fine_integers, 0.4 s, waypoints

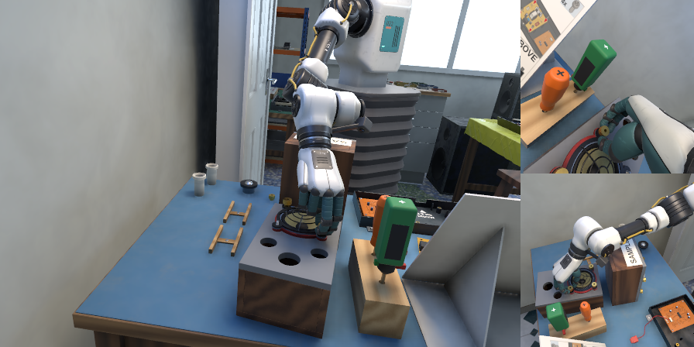R 535 -578 139, -1 0 -100, 94 -34 -1, 13, tips 15 34 123, 24 64 125, 6 61 124, -10 43 56, -22 42 51. Base. Camera 986 -962 456, -82 45 -36, 46 89 7
53543,-57756,13943,-25670,-18050,154,1350,1501,3403,12314,2376,6374,12521,592,6131,12412,-1040,4263,5588,-2191,4207,5091,0,0,0

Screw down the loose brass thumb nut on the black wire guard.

53744,-57728,13964,-21575,-22876,59,1218,1491,3440,12303,2376,6072,12421,596,6113,12410,-1063,4278,5595,-2114,4123,5155,3,10,2
